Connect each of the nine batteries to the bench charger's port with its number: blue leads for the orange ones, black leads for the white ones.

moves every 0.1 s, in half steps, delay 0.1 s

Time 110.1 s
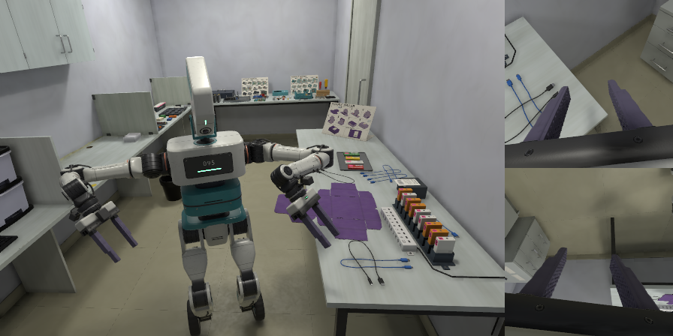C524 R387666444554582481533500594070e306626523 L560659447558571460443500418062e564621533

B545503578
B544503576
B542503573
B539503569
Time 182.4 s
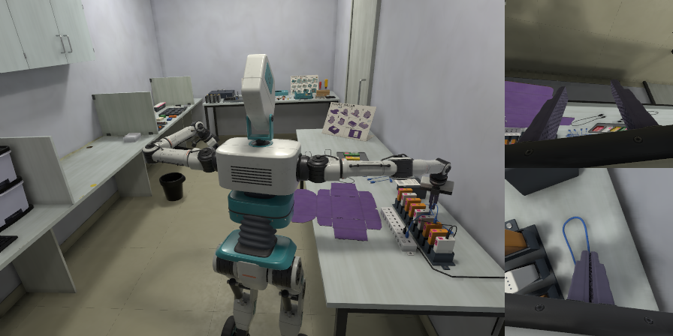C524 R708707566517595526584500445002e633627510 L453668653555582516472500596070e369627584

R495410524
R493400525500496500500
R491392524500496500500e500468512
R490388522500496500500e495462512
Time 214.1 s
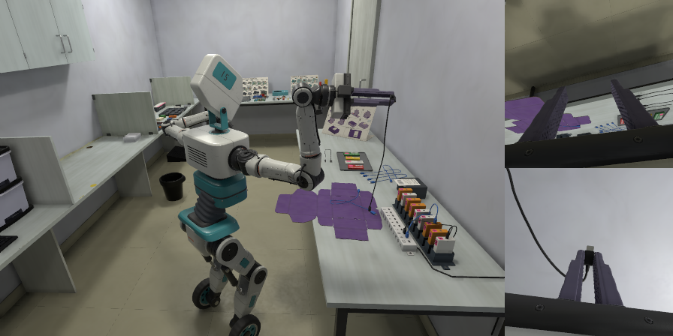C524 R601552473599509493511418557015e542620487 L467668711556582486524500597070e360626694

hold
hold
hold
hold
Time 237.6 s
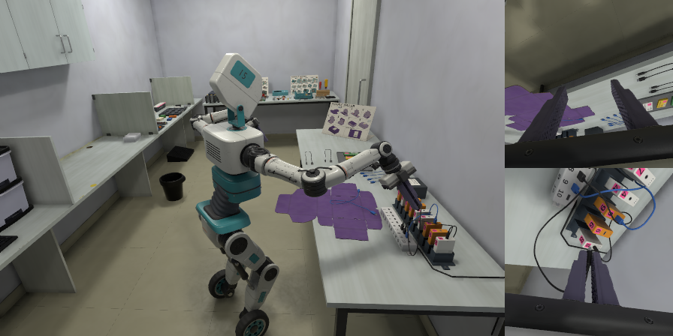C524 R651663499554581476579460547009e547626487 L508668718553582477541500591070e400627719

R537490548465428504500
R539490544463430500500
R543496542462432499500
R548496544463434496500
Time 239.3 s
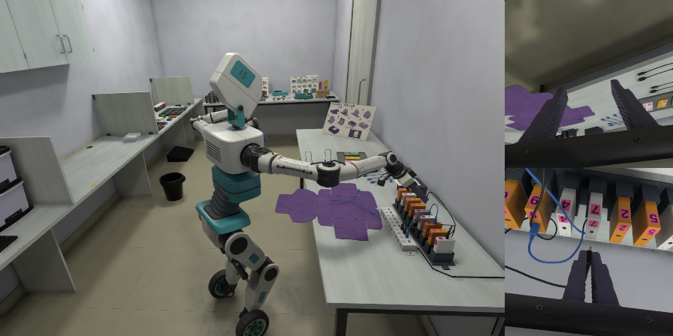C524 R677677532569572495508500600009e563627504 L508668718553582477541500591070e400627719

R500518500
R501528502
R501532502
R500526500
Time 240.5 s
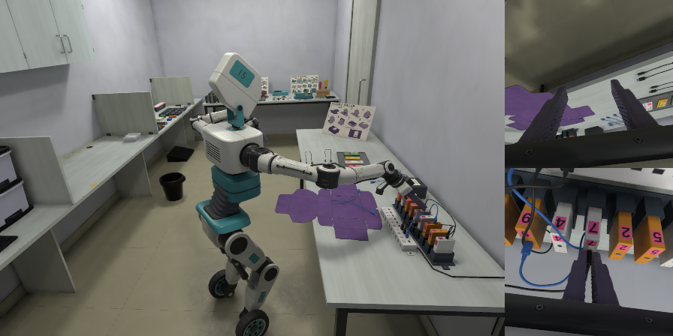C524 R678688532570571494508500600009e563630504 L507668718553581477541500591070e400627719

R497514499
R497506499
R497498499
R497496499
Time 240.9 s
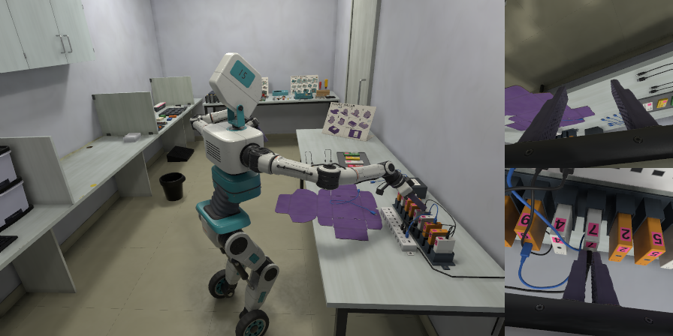C524 R678688532569572494508500600009e563630504 L508668718553582477541500591070e400627719

R500496500
hold
hold
R500496500500500500510
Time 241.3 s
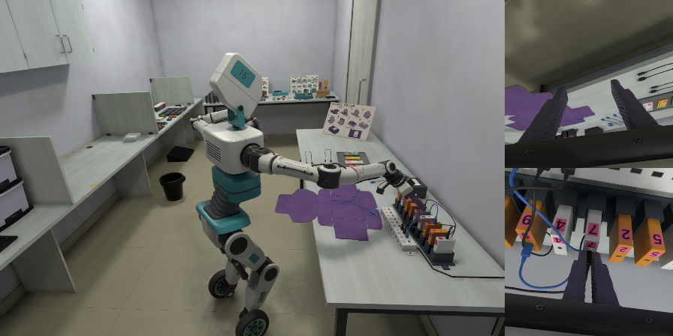C524 R677688532568573494508500600009e564630505 L508668718553582477541500591070e400627719

R500498500500500500507
hold
R497498499
R493494500
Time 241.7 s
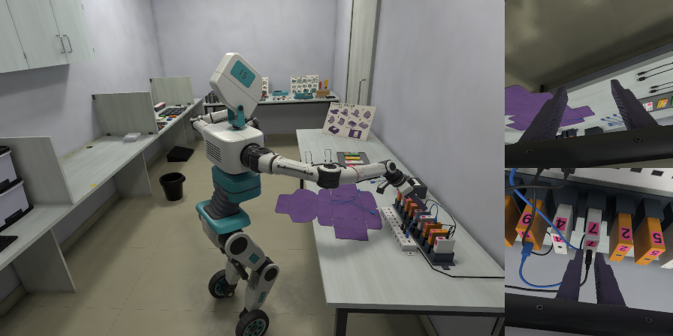C524 R678687532568573494508500600019e564630505 L508667718553582477541500591070e400627719

R487486501498500501504
R479474503
R471462503
R465452504503504501500
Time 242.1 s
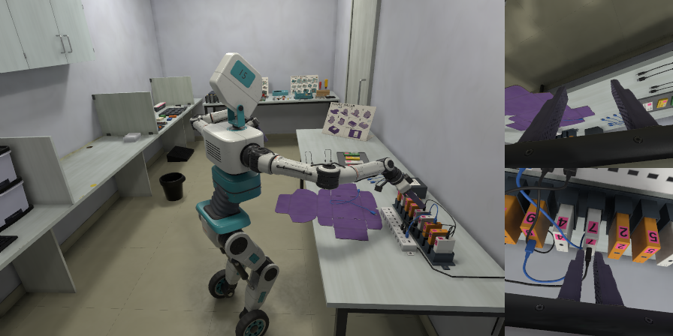C524 R675684533568573494508501600016e562629503 L508668718553582477541500591070e400627719

R463446507508510502500
R464446514517522502500
R465446520527536503500
R470450524537550504500
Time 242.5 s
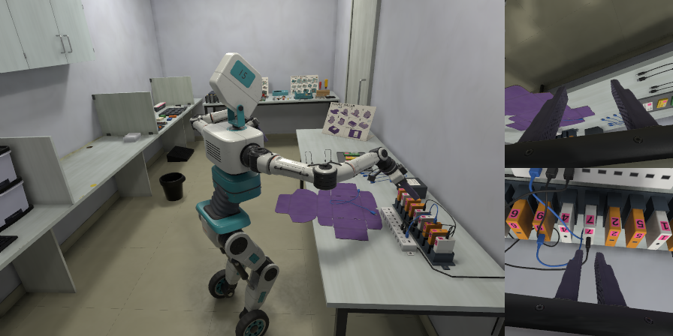C524 R666671535567574493520492598020e559626498 L508668718553582477541500591070e400627719

R473454529543560503500
R475458533545566502500e517480525
R476462530546568499500
R476468530545570497500
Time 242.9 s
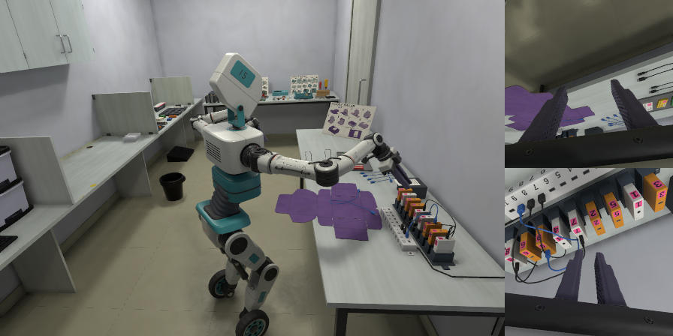C524 R660662540562578489556467576020e561623502 L508668718553582477541500591070e400627719

R474478531542572497540
R476492530540572493540
R476506530539572492540
R476518530538572490532
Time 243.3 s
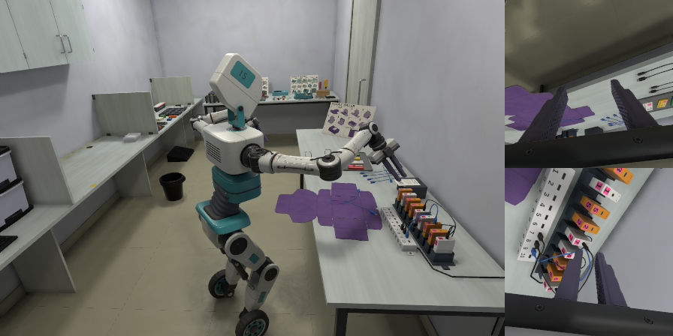C524 R654657548556581482583446516041e566622509 L508668718553582477541500591070e400627719

R477522532536572486500
R476524530534572483500
R476524530533572481500
R476528530535572480500
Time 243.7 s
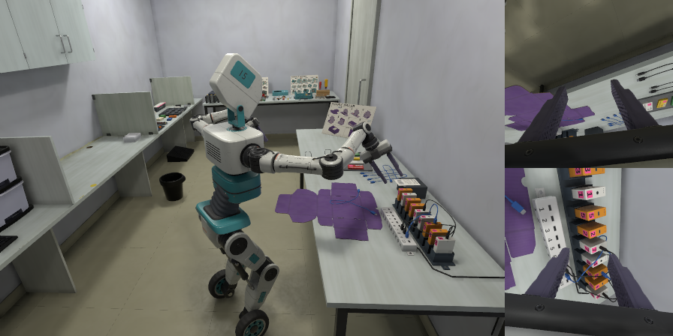C524 R649661554553581475572441464062e568623513 L508668718553582477541500591070e400627719

R477534529534572476500
R476544530533570474500
R476558530532570472500
R477570529531570470500
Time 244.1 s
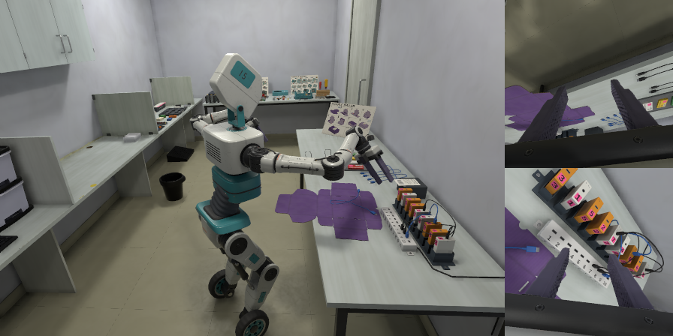C524 R644669560551579467530448420062e571628519 L508668718553582477541500591070e400627719

R478580531531568466500
R477588529532566463500
R477590529532564463500e503544533
R478580526528558465500e504528535
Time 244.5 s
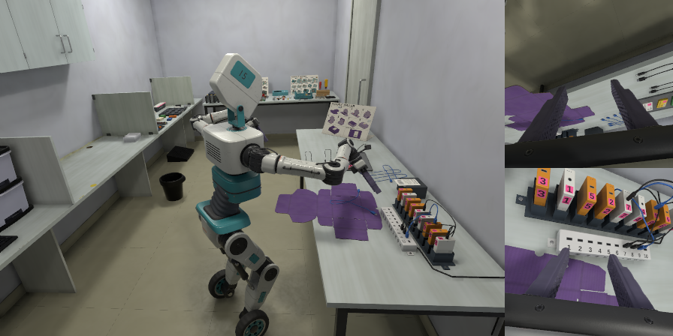C524 R639686567552575459473469409062e573638526 L508668718553582477541500591070e400627719

R482568522525548467500e504518532
R488548516518534476500e503510521
R493528508511520487500e502508515
R496512505506510494500e501506509
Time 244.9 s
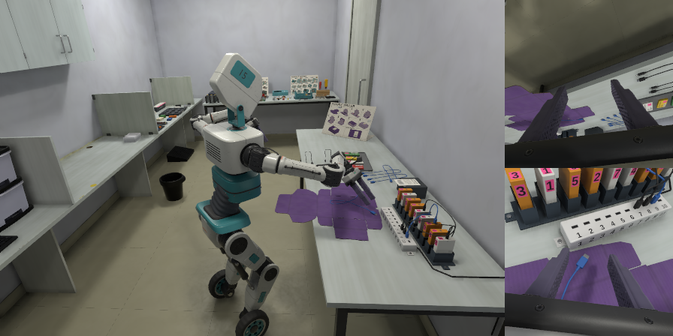C524 R635701571553571453438496422062e574643533 L508668718553582477541500591070e400627719

Re500500500
hold
R500500500
R500502500500502500466
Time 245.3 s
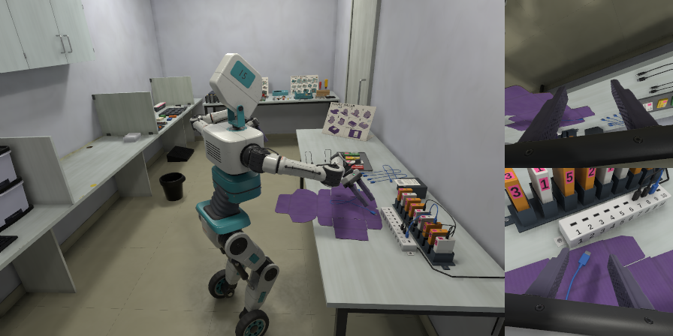C524 R634703572553571453434499425062e574643534 L508668718553582477541500591070e400627719

R504510500501510502500
R510520497504522502500
R516534496504534502500
R518542495505542504500
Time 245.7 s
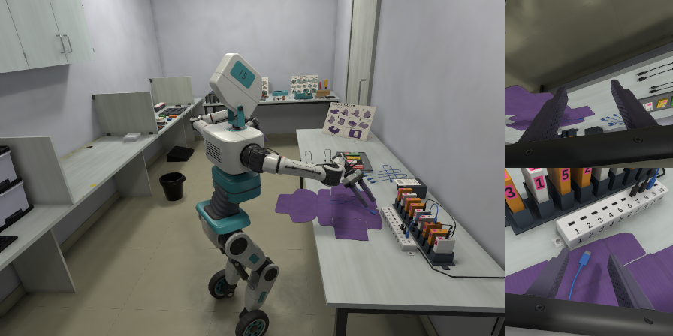C524 R636705572548572449428499431062e574644538 L508668718553582477540500591070e400627719

R514542497505536501500
R508538498504524500500
R504528500502512499500
R503518501500502500472
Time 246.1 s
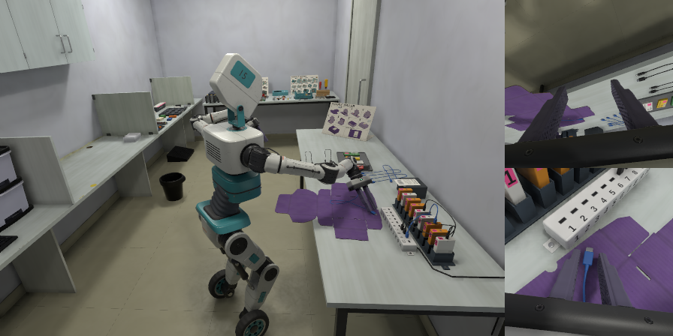C524 R638714571532574441412500452028e573648551 L508668718553582477540500591070e400627719

R500510500
hold
hold
hold
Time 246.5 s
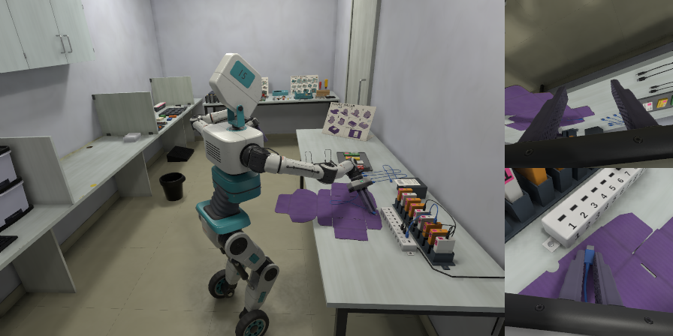C524 R639715571532574441412500453015e573649553 L508667718553582477541500591070e400627719

hold
R499502498
R499492498
R499476498499496503500
R502456499497490502500
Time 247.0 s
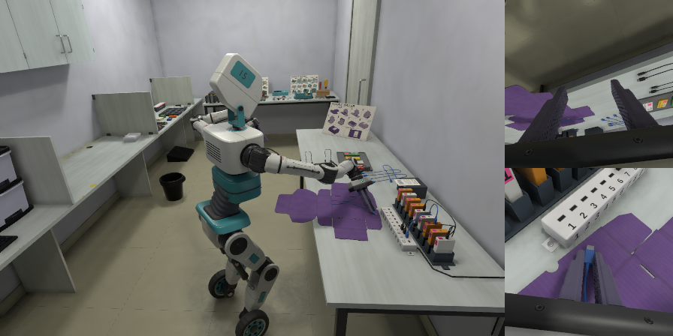C524 R639714571531574441412499453015e573649552 L508668718553582477541500591070e400627719

R502436499493482504500
R502422496488472507500e511452471
R502410496481460511500e510440465
R502400496476450514500e508434461
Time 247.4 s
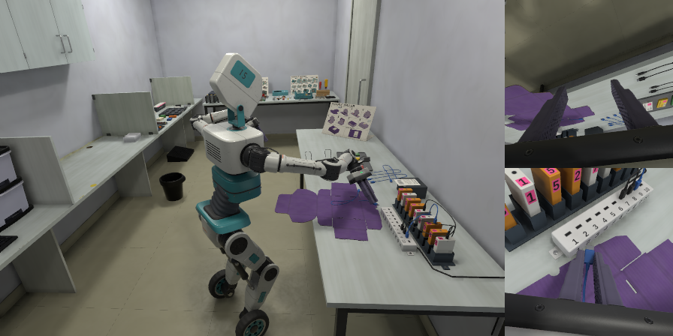C524 R639699570539571442422492438015e575642546 L508667718553582477541500591070e400627719

R503394494470442515500e503428452
R503392494465438515500e498430453 Le502502499
R503392494460438514500
R504390495455438514500
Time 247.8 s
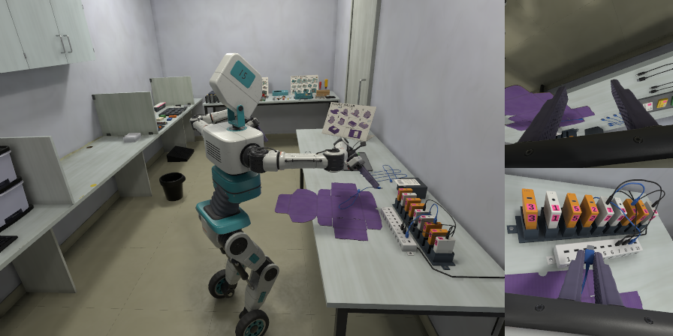C524 R640676569557563448458467415015e576627536 L508668718553582477541500591070e400627719

R503390494451440512500
R501392490448442509500
R497394483445444508500
R495392480442448508500
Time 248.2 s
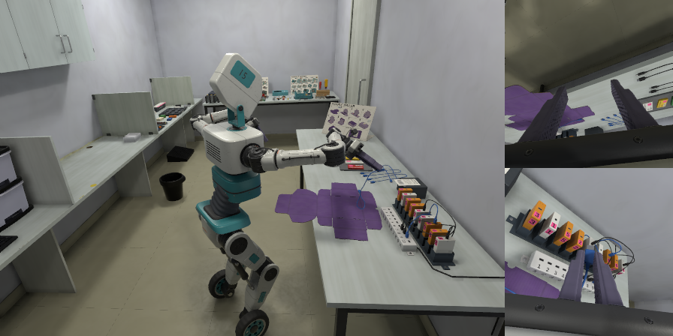C524 R640652568575550457501434425015e572616525 L508668718553582477541500591070e400627719

R493394476440450504500
R490396474436452502500e460472435
R488396470435456498500e458480434
R487396469434458497500e455494434
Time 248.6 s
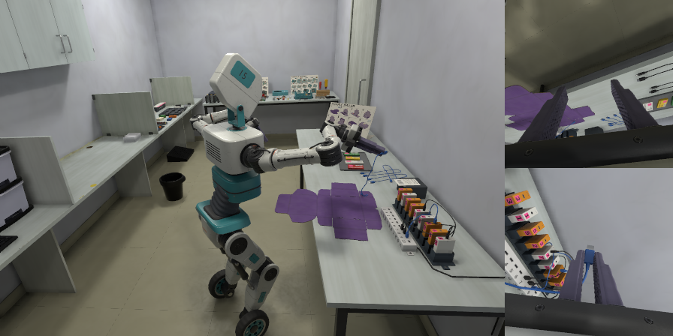C524 R638628562589534469524408468015e565609511 L508668718553582477541500591070e400627719

R485402465431462496500
R482410460432466493500
R477422451438470492500
R469434437444476491500
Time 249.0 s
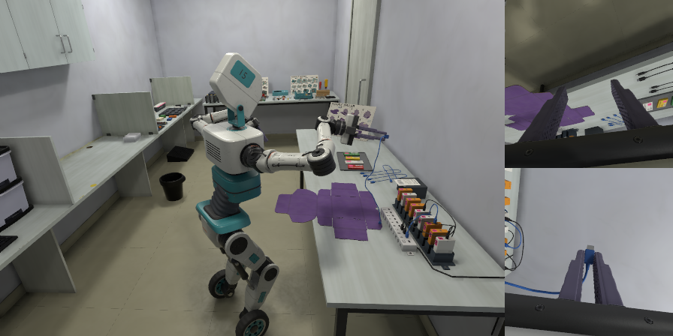C524 R634608554597517482521405523015e555610496 L508668718553582477541500591070e400627719

R461450423454482492500
R456464410464486493500
R450476400476492495500
R446484390487496498500
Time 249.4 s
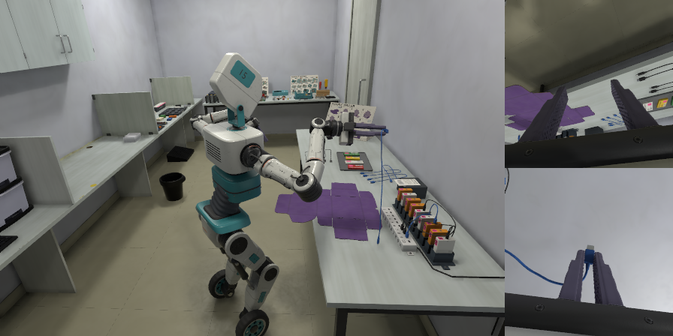C524 R625598536599508492511416553015e540628482 L508668718553582477541500591070e400627719

R443488385e432598486
R442490383497500499500e443590501
R442490383e451576507
R443490385e449552504
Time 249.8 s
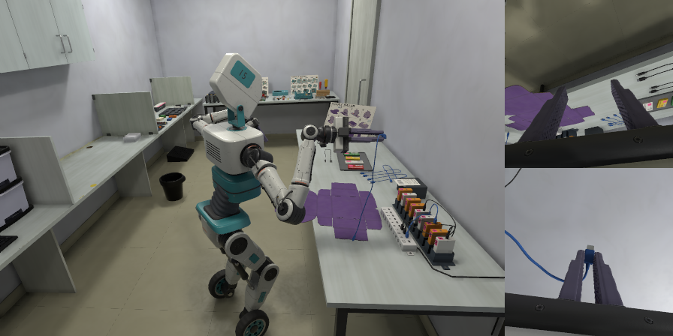C524 R611594507600506493509418557015e522654478 L508668718553582477541500591070e400627719

R447490392e454534501
R453490402e470524504
R461492421e484516504
R469494437e493510504
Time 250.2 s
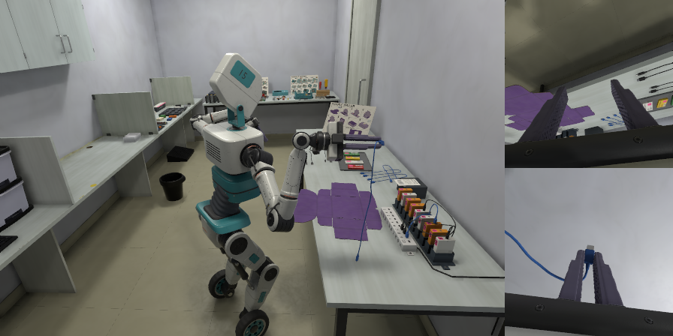C524 R602592488600506493509418557015e515659479 L508667718553582477541500591070e400627719

R480496456
R488498475
R495500487
hold
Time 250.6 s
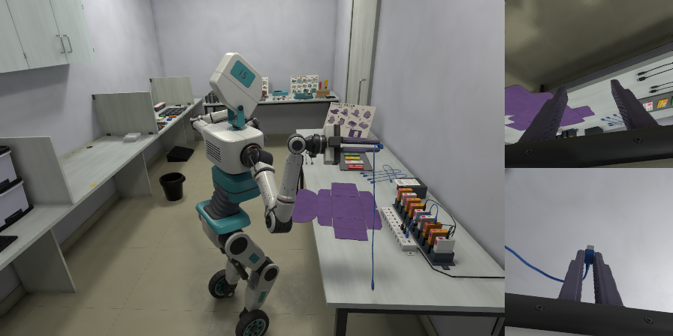C524 R597592479600506493509418557015e514661479 L508668718553582477541500591070e400627719

R500500500
hold
hold
hold
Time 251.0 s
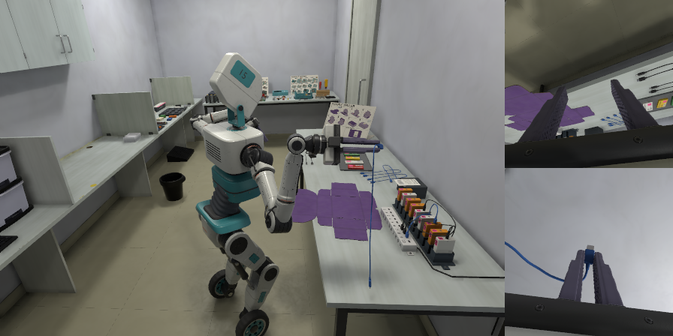C524 R597592479600506493509418557015e514661479 L508668718553582477541500591070e400627719

hold
hold
hold
hold
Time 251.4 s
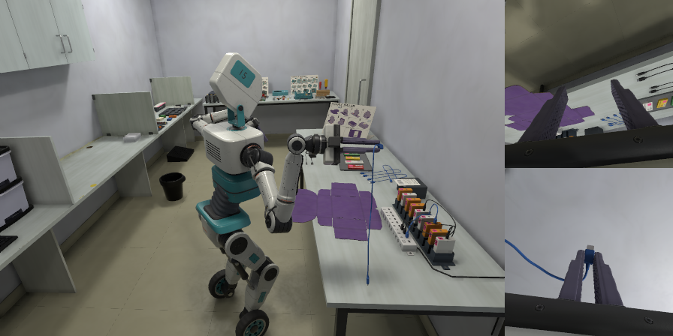C524 R597592479600506493509418557015e514661479 L508668718553582477541500591070e400627719

hold
R499502491506502499500
R498504480515502498500
R499510466525502499500
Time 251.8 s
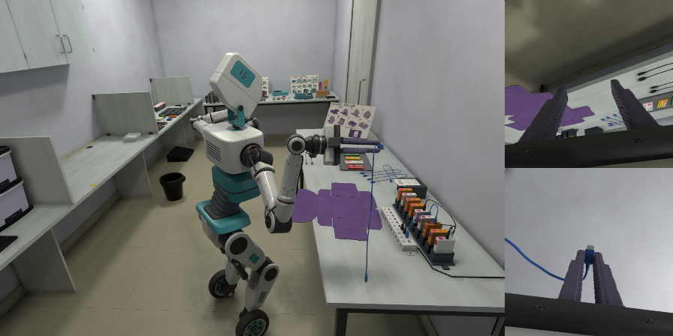C524 R597592478599506492510416554015e514661479 L508668718553582477541500591070e400627719

R502518460532502500500
R511534471525502504500e477510500
R525550491512500509500
R539568519493498516500
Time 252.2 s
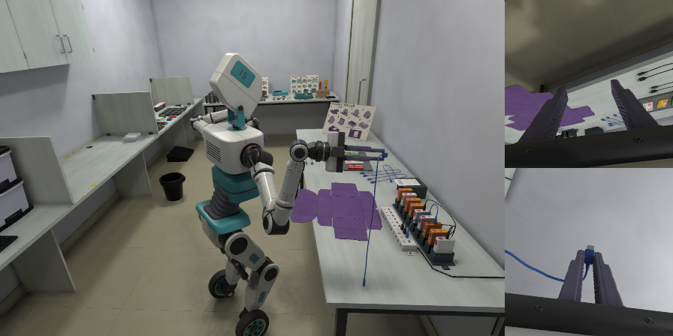C524 R599598471599510492512408537015e511663480 L508668718553582477541500591070e400627719

R548582544477496520500e480506502
R553590557468494525500e485500497
R556592562465492527500e489490493
R557592564464488525500e497480490
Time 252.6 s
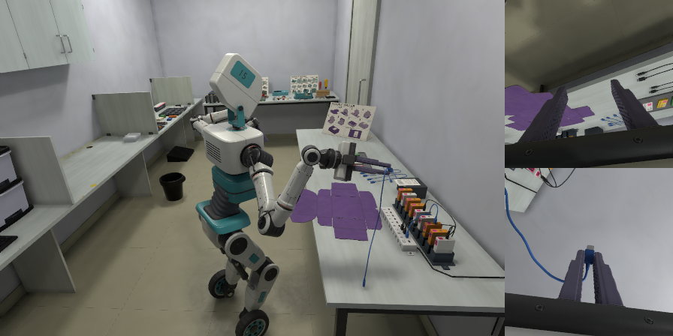C524 R610616481597525493525419553015e506664480 L508668718553582477541500591070e400627719

R557592564464486525500e505472488
R557592564465486527500e519464485
R555592563467484526500e529458486
R555594563467482526500e536454486
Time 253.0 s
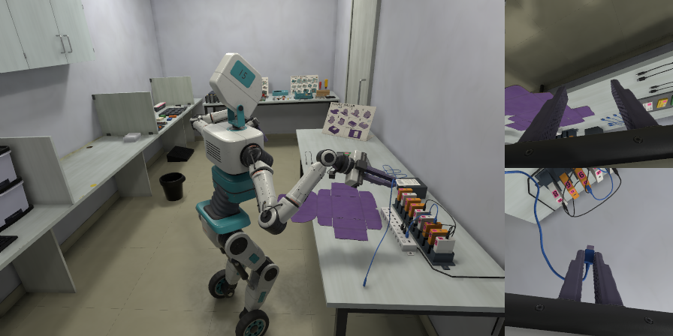C524 R623637495591541493532443575015e508658477 L508668718553582477541500591070e400627719

R555592563467480526500e547446489
R556592565468480525500e560444496
R555592563471478526500e568440502
R555592563471476526500e575436510
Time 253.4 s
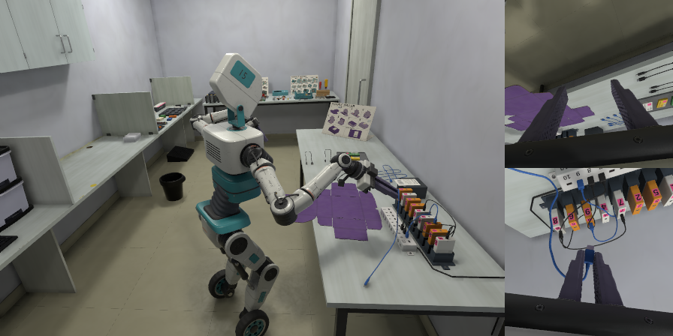C524 R635657509582556493528470591015e518647475 L508668718553582477540500591070e400627719

R552592562473476525500e581436521
R550594559475476521500
R547594554479478519500
R539588549486484515500
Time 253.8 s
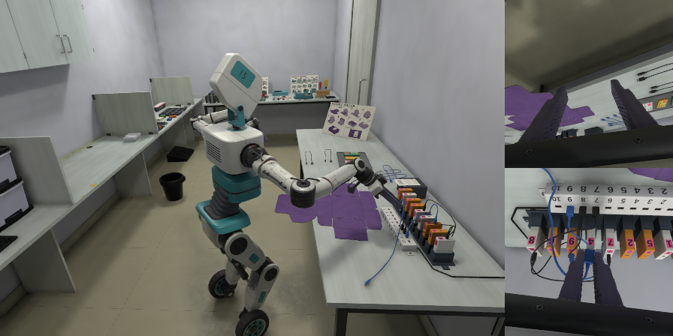C524 R646679522572569494514494599015e535633479 L508668718553582477540500591070e400627719

R532576539492490509500
R523554528
R514532517
R505514509
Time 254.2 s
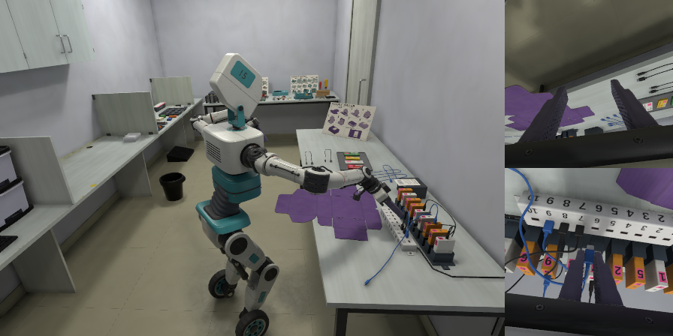C524 R652694530568573494508501600015e549625488 L508668718553582477540500591070e400627719

R501504502
hold
hold
R501506502
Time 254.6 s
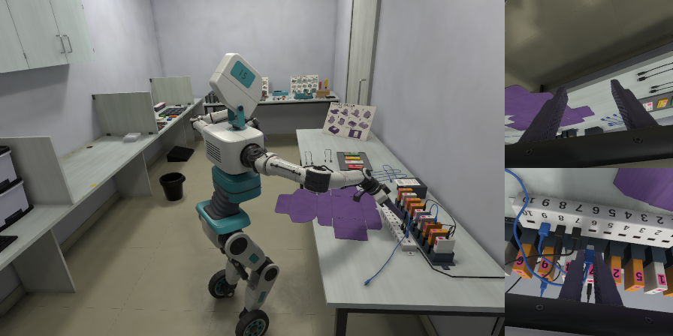C524 R652695531568573495508500600015e550625489 L508668718553582477541500591070e400627719

R501516502
R502526503501500497500
R501530502500500496500e504512502 Le499500498
R501524502
